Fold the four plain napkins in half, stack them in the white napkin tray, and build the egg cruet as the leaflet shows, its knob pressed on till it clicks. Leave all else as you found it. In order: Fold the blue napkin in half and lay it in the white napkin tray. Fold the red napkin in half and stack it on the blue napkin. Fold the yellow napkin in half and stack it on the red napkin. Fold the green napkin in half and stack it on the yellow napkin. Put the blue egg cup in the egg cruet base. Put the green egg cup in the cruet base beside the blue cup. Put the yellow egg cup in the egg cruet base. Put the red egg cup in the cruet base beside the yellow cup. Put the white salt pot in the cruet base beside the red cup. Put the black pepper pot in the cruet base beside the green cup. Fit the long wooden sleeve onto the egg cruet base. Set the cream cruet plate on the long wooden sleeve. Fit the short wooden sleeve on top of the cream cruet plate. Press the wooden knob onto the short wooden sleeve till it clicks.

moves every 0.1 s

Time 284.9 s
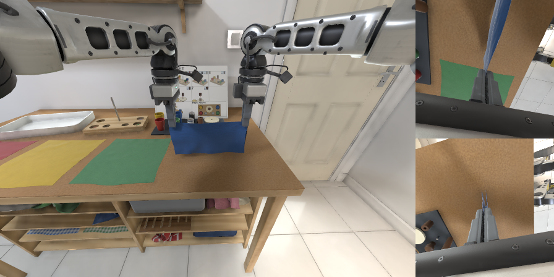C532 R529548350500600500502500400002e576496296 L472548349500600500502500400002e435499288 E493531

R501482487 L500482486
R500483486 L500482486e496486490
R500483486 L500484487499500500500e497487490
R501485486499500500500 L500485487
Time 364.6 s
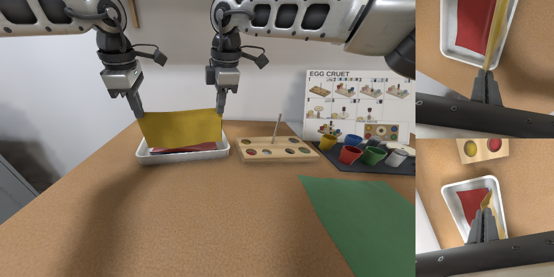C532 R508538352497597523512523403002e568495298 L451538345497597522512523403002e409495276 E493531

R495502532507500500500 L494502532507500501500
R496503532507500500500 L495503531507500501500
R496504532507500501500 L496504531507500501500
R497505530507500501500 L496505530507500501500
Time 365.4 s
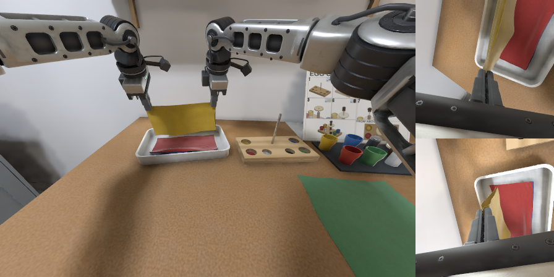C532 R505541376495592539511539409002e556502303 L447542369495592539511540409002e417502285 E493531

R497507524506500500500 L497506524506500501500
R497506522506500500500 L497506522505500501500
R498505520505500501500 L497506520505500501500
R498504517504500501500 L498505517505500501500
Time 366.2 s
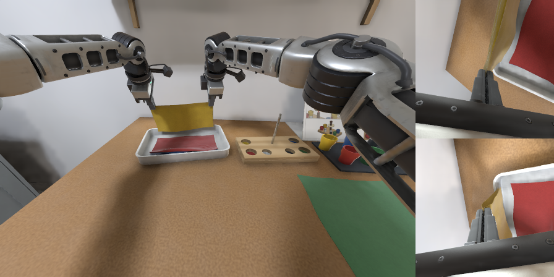C532 R503545390493587549511549414002e549508306 L446545383493587549510550414002e422507289 E493531

hold
hold
R501500500 L500500500
hold
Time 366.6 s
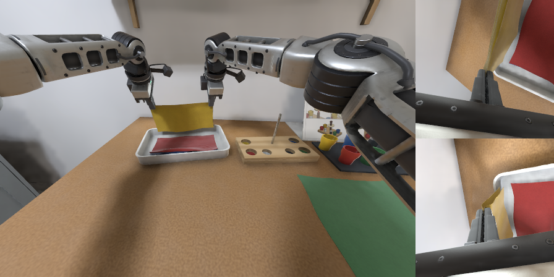C532 R503545390493587549511550414002e550507306 L446545383493587549510550414002e423507289 E493531

hold
hold
hold
hold
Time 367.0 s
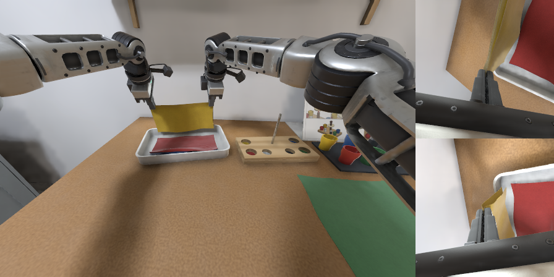C532 R503545390493587549511550414002e550507306 L446545383493587549510550414002e423507289 E493531

hold
hold
hold
hold
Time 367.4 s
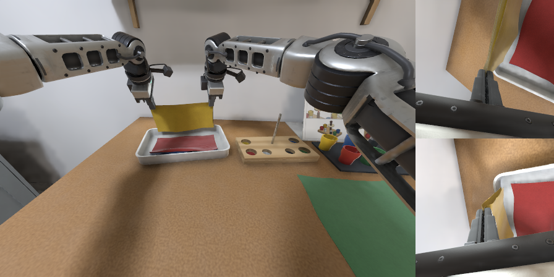C532 R503545390493587549511550414002e550507306 L446545383493587549510550414002e423507289 E493531

hold
hold
hold
hold
hold
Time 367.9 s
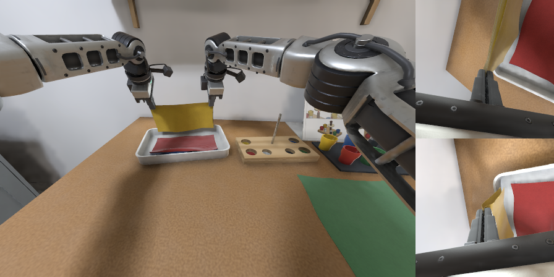C532 R503545390493587549511550414002e550507306 L446545383493587549510550414002e423507289 E493531

hold
R500503498 L500503498
R501507497 L500507496e495497497
R501510495 L501510495500499499500
R501511494 L501510494
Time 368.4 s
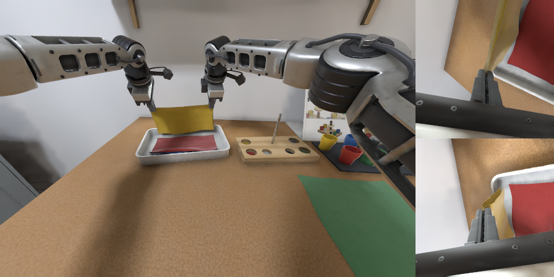C532 R503547389493587549511550414002e552507306 L446548381493587549511550414002e421506288 E493531

R501511493500501500500 L501512493
R501511492 L501512491
R502511490 L501511490
R502511489 L501510490
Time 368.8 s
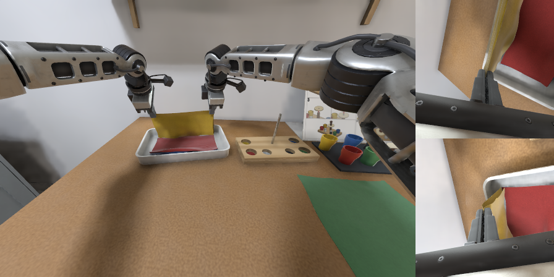C532 R503552385494587550510550414002e557507306 L446553378494587549512550414002e416506287 E493531

R502510489 L501510489
R501510489 L501510489
R501509489 L502509489
R502510489e507494497 L501509489
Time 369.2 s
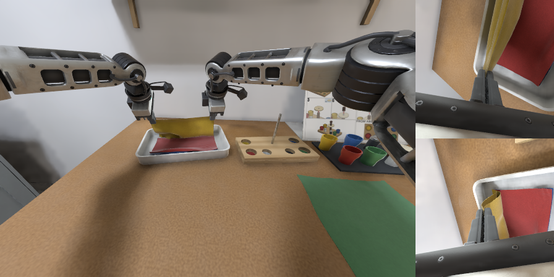C532 R504557380494587550510550414002e561506305 L447557373494587549512550414002e413506285 E493531

R502510489e507495497 L501510488
R501510489 L501510488
R501510489 L501510489
R502509489 L502510489
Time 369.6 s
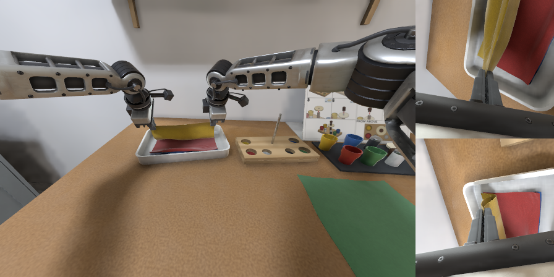C532 R505560376494587550510550414002e564505304 L448560369494587549511550414002e409506283 E493531

R502509488 L502510489
R502510489 L501510489
R502510489 L501510488
R501510489 L501509488
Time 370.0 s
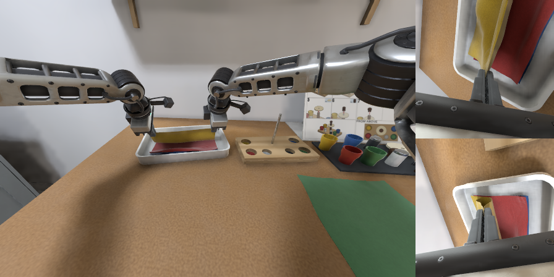C532 R505565371493587550510550414002e567505303 L448565363494587549512550414002e407506281 E493531

R501510488 L502509489
R502510488 L501510489
R502509489 L501510489
R501509489 L501509489e496498496
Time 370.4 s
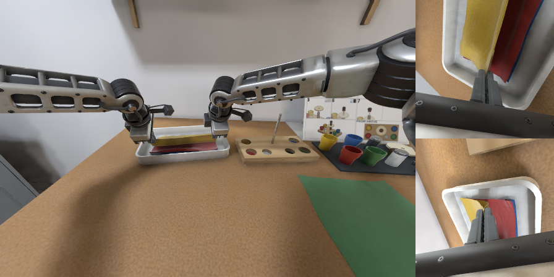C532 R506569366493587550510550414002e570504303 L449569358493587549512550414002e404506280 E493531

R501509490 L502509489e497498497
R502509490 L502509490e497499497
R502508491 L501508491e497500498
R501506493 L501506493e497500498
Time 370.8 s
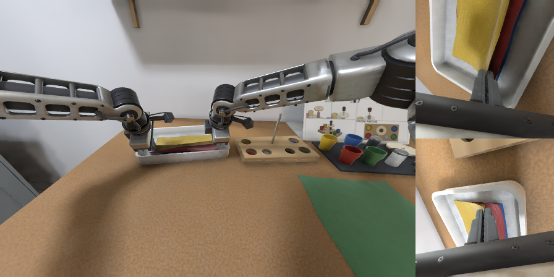C532 R507573362494587550510550414002e571505302 L449573354493587549511550414002e403506279 E493531

R500503496 L500503496
L500502499
hold
hold
R500500500500500500516 L500500500500500500516
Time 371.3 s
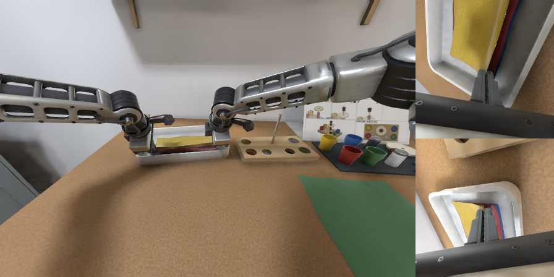C532 R507574361494587550510550414002e572505302 L450574353493587549512550414002e403506279 E493531

hold
hold
hold
hold
R500498499 L500497499
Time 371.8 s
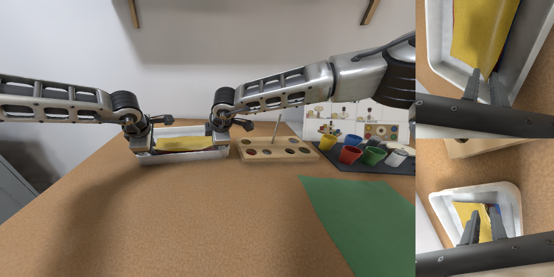C532 R507574361494587550510550414018e572505302 L450574353493587549512550414018e403506279 E493531

R501495497 L500494497
R501491495 L501491495
R501489493 L501489493
R501486492 L501486492
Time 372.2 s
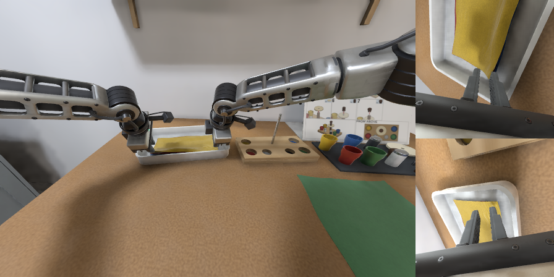C532 R507571359494587550510550414018e573503301 L450571351493587549512550414018e402504277 E493531

R501484491 L501484491
R501483490 L501483490
R501482490 L502483490
R501482490 L502482490
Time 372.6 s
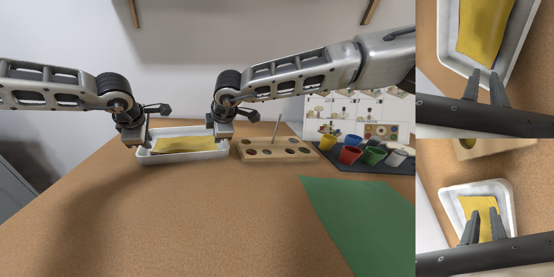C532 R507564355494587550510550414018e575499298 L450565348493587549512550414018e401501274 E493531

R502483491 L501483490
R501490494 L500490494
L500497498
hold
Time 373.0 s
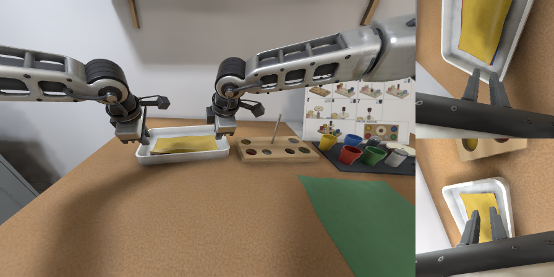C532 R508559352494587550510550414018e576497297 L450559344493587549512550414018e400499271 E493531

R500500500
B500500499
B500500491
B500500477
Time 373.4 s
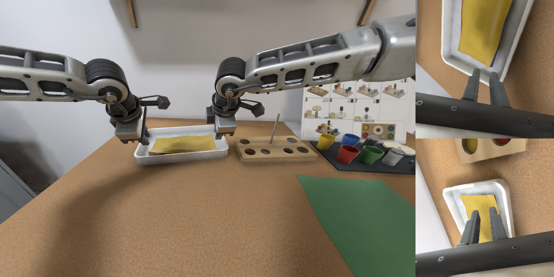C532 R508559352494587550510550414018e577497297 L451559344494587549512550414018e400499272 E493531

R501500500 L502500501 B500500461
L502500501500501500500 B500500447
R501500500 B500500437
R501500500 B500500431
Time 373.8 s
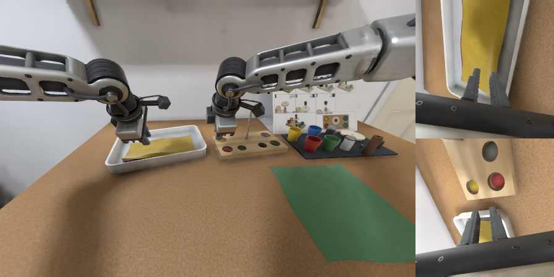C532 R508559352494587550510550414018e575497299 L451559345494587549511550414018e398499269 E493531

L501500500 B500500429
B500500432
B500500440
B500500452
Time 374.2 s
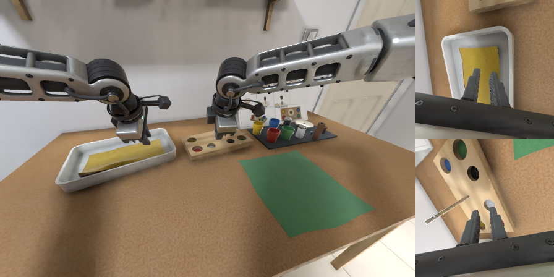C532 R508559352493587550510550414018e575497298 L451559345494587549511550414018e399499270 E493531

L499500500 B500500466
R499500500 B500500482
L498500499
R498500500 L498500499
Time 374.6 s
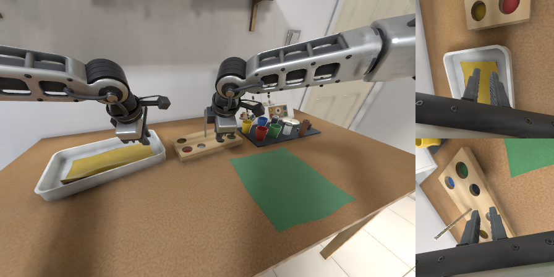C532 R508559352493587550510550414018e577497297 L451559345494587549511550414018e400499272 E493531

hold
hold
R502500500500500500526 L502500499500500500526
R509501498499499500500 L509501497499499500500
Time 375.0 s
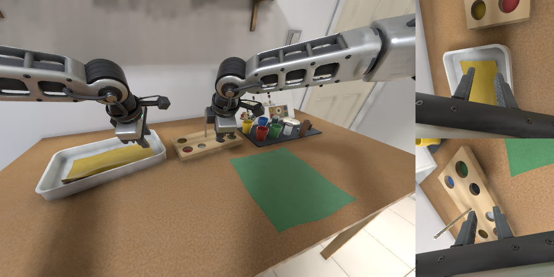C532 R508559352494587549511550414043e577497297 L451559344494587549511550414044e400499272 E493531

R518503496497499499500 L519503494497499499500
R526504494495498499500 L527504491495499499500
R530505493494498499500 L531505489493498499500
R534505493493498498500 L535504488493497499500
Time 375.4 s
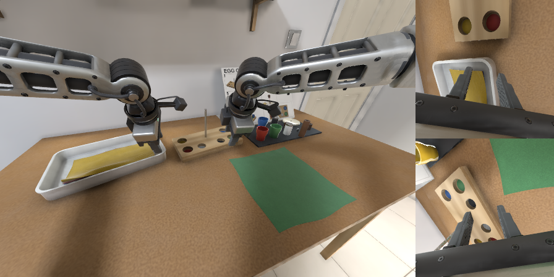C532 R520561349494590543514543411044e585499294 L463561340494591542514542411044e406498276 E493531

R535505492493498498500 L536505487493497498500
R535505492493497498500 L537505487493498498500
R536505492493497498500e524507486 L537505487493498498500e529497512
R536505492493498498500 L537505488494497498500
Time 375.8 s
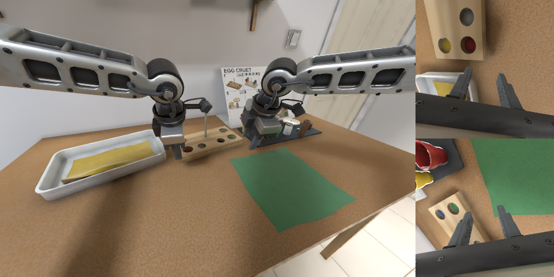C532 R535563346494594533518533408044e597503289 L479563335495594532519533407044e418497282 E493531

R536505491493498498500 L536505487494497499500
R536506492493497498500 L537505487493498499500
R536505493493497498500 L538504487493498498500
R535504492493498498500 L537505487493498498500
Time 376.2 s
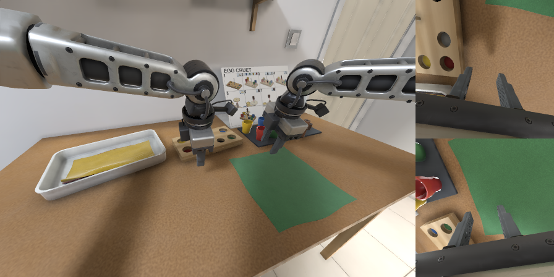C532 R548565343496597524522525406044e606508283 L493565330495597524522524406044e431498287 E493531

R535505492493498498500 L537505487493498498500
R536505492493498499500e515508486 L537505487493497498500
R536505492493498499500 L537504487493497498500
R536504492493497498500 L536504488494498498500
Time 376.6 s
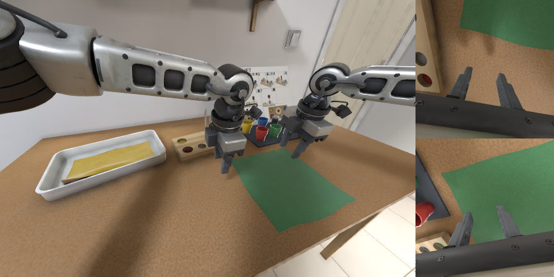C532 R566567339497599513526513404044e613512277 L511567323497599512527512405044e444501290 E493531

R536505492493497498500 L536505488494498498500
R534505492493498498500 L535504488493498499500
R532504492493498498500 L533504488493498499500
R527504494494498498500 L529504490495498498500
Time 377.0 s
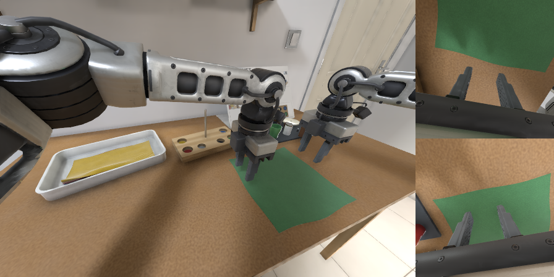C532 R580569335499600502530503405044e617517272 L525569318499600502530502405044e458506291 E493531

R522503495496499499500 L524503492497498499500
R513502497 L514501495498499499500
R505500499
R500499500500500499500
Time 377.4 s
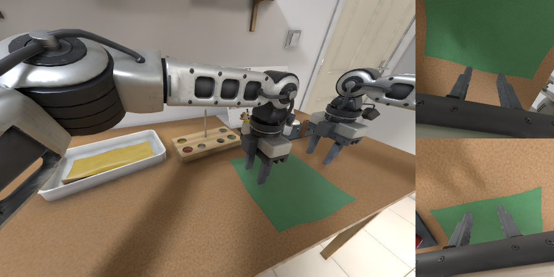C532 R585570334499600500531500405044e618518270 L530569316500600500531500405044e463508290 E493531

hold
R500501500 L500501500
R499504501 L499504501
R499507500 L499508501
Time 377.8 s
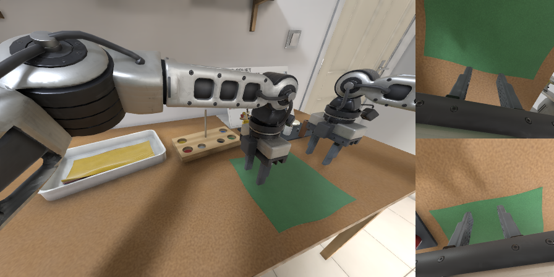C532 R585570334500600500531500405044e618518271 L530570317500600500531500405044e463508290 E493531

R499512500 L499512500
R499515500 L499516500
R499517500 L498517500
R499517499e502509500 L498517500500501501500
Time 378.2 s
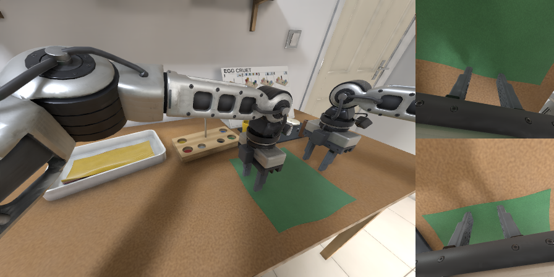C532 R584577334500600500531500405044e619520271 L529577317500600500531500405044e463511292 E493531

R499514499e501510502 L499514500
R499509500 L500510500
R499504500 L500505500
hold
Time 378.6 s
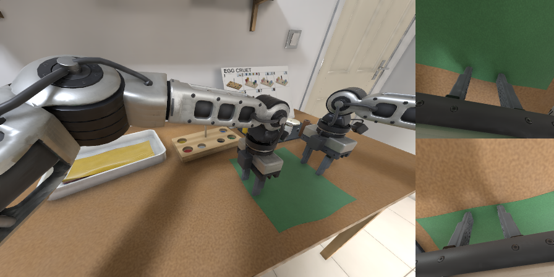C532 R584580334500600500531500405044e619523271 L529581317499600500530500405044e463513292 E493531

L500500500
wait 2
R500501500 L500501500
L500502500
R500501500 L500503500
R500501500 L500503500
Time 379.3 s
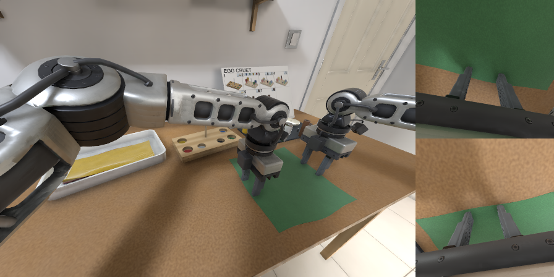C532 R584581334500600500531500405044e619523271 L529581317499600500530500405044e463513292 E493531

R500502501 L500504500
hold
L500503500
R500501500
hold
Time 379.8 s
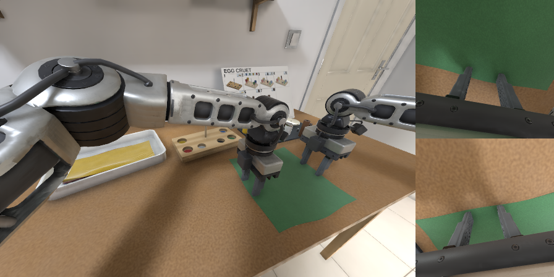C532 R584581334500600500531500405044e619523271 L529581317500600500530500405044e463513292 E493531

R500502500500500499492 L500502500500500500492
hold
L500503500
hold
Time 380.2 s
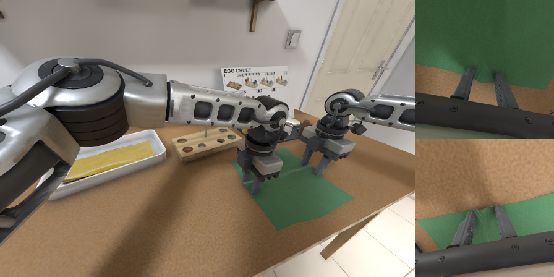C532 R584581334501600500531500405036e619523272 L529581317500600500530500405036e463513292 E493531

R500502500500500500493 L500503500500500500493
hold
R500503500500500501493 L500503500500500500493
hold
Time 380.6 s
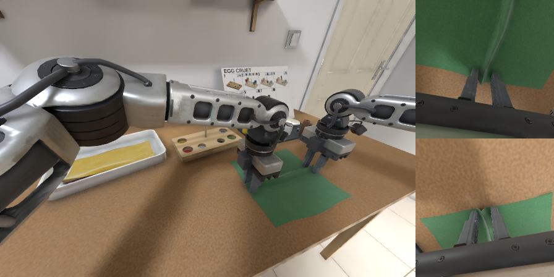C532 R584581334501600500531500405022e619523272 L529581317500600500530500405023e463513292 E493531

R500502500500500500493 L500503500500500500493
hold
R500502500500500500494 L500503501500500500493
hold
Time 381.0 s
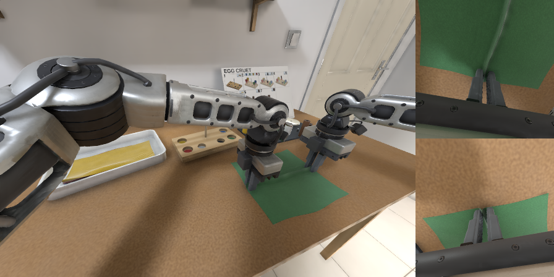C532 R584581334501600501531500405009e619523271 L529581317500600500531500405008e463513292 E493531

R500502500500500500497
R500503500500500500495
R501502500500500500506
hold
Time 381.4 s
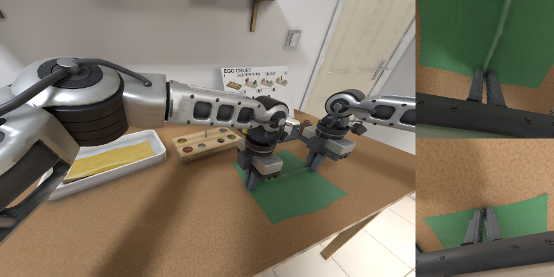C532 R584581334501600501531501405009e619523271 L529581317500600500531500405008e463513292 E493531

R501502500499500500495 L499503500500500501495
hold
R500503500
L500503500
hold
L500504500
R500502500
hold
R500503500 L500503500
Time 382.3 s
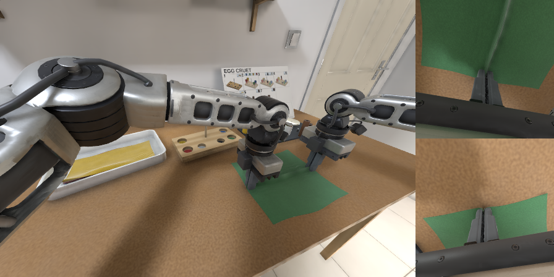C532 R584581334501600500531500405002e619523272 L529581317500600500531500405002e463513292 E493531

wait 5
R500502500 L500504500
hold
R500503500 L500503500
hold
hold
hold
hold
L500504500
R500502500
L500503500
R500503500
hold
hold
L500504500
hold
R500502500 L500503500
hold
R500503500
hold
L500504500
hold
hold
L500503500
hold
R500502500
hold
hold
R500503500 L500504500
hold
L500503500
hold
hold
hold
R500502500 L500504500
hold
L500503500
R500503500
hold
hold
R500494500500501501500 L500495500
R500486500 L500487500500500499500
R501480501 L500480500
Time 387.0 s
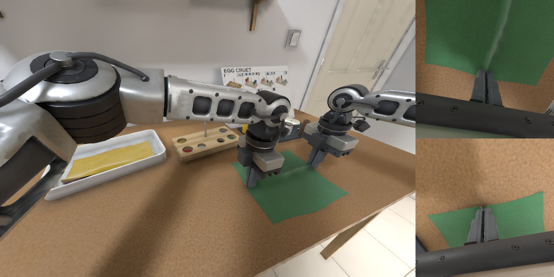C532 R584578334500600500530500405002e619523271 L529578317500600500531500405002e462512292 E493531

R500478501 L499479500
R500478500 L500478500
R500477500 L500478500
R500477500 L500477500
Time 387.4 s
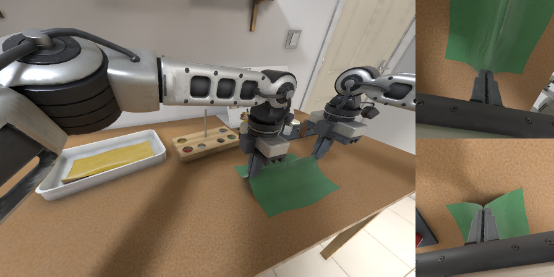C532 R584568334500600500530500405002e618520271 L529568317501600500531500405002e462508291 E493531

R500477500 L500477500
R500476500 L500476500
R500476500 L500476500
R499477500 L499477500
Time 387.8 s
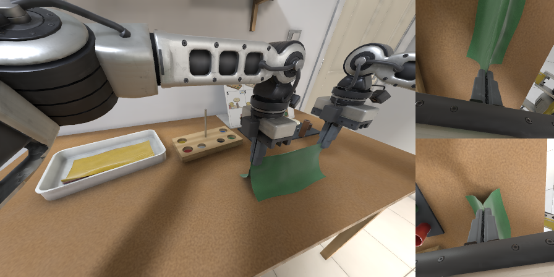C532 R584557334500600500531500405002e617517272 L529557317501600500531500405002e462504289 E493531

R498478500e496489501 L497478500
R495480499500501500500e495487501 L494479501500501501500
R490481499e495491503 L490481501
R485484499501501500500e494492505 L484484501501502500500
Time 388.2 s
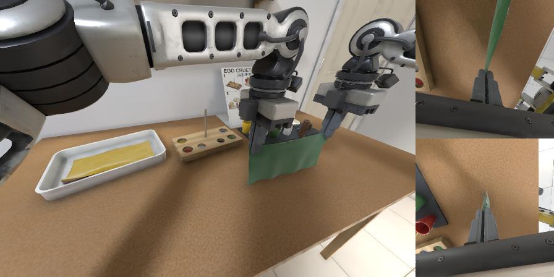C532 R580549334500600501530501404002e615513273 L526549317500600500529500404002e461500287 E493531

R479487498501502501500e493491506 L478487502501502500500
R474489497501503501500e492490506 L472490503501502500500
R470491498502503501500 L469491503501503501500
R468492497502503500500 L466492503502503501500
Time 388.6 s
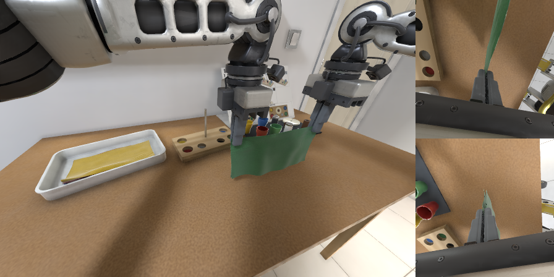C532 R569544333499600503526503403002e612509275 L514544318500600503526503403002e450497287 E493531

R467493496501503500500 L465493503502503501500
R467494497501503501500 L465494503501504501500
R467494497502503501500 L465493503501504501500
R467493497502504501500e485486508 L466493503502503500500e469495493
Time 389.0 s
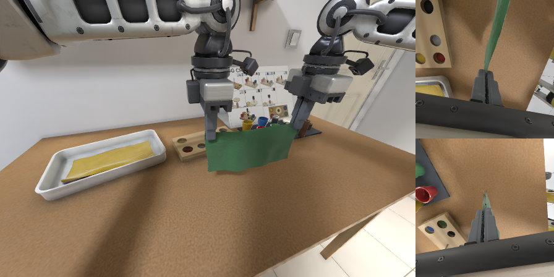C532 R555541331499600505521505402002e607505279 L499541319499600505520505402002e436495286 E493531

R468493497502504500500 L466493503502503500500
R469493497502503500500 L468493503501503501500
R471494497501502501500 L470494503501503501500
R474495498501502501500 L473495502501502501500
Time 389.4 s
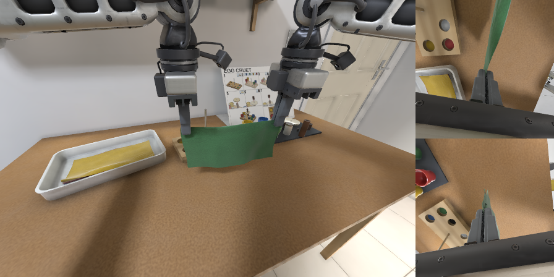C532 R543539330499600507517508402002e600499283 L487539320499600507517507402002e425494283 E493531

R478495498501502500500 L477495502501502500500
R487497499501502500500 L486497501
hold
L500500500500500501500
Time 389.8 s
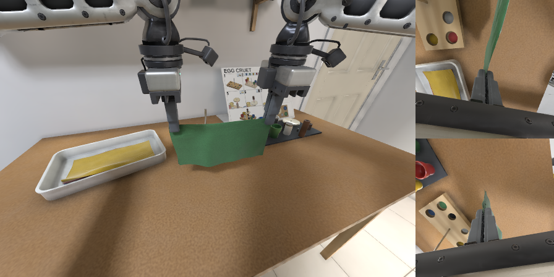C532 R537537330499600509515509401002e596497285 L480537321499600508515508401002e419495281 E493531

hold
hold
hold
hold
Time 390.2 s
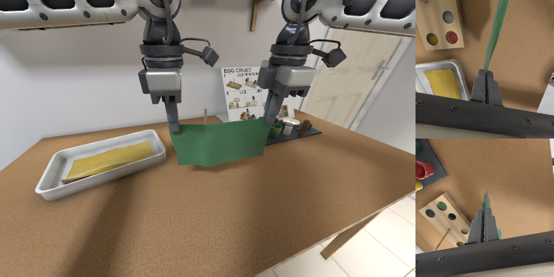C532 R537537330499600509515509401002e596497285 L481537321499600508515508401002e420495281 E493531

hold
hold
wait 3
B500500504
B500500515
